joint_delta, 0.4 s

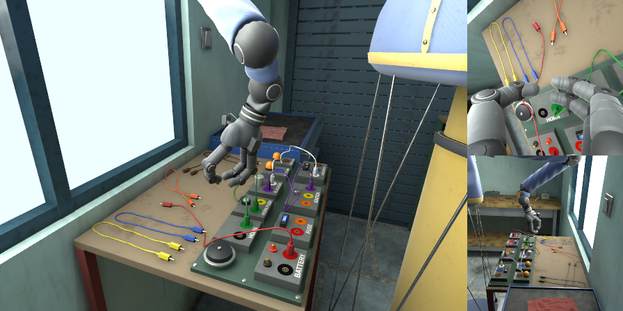R joints 88 14 -129 124 -71 -42 -10, 561 -65 131, 37 -9 -92, -80 -53 -27, 18, tips 0 -21 159, 15 19 160, -15 20 160. Torso joints 929. Base. Camera 600 581 453, -10 -93 -36, -99 10 1

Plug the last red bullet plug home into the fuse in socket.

R499481434434508426226499t500499500i500500500m500500500 B500500500
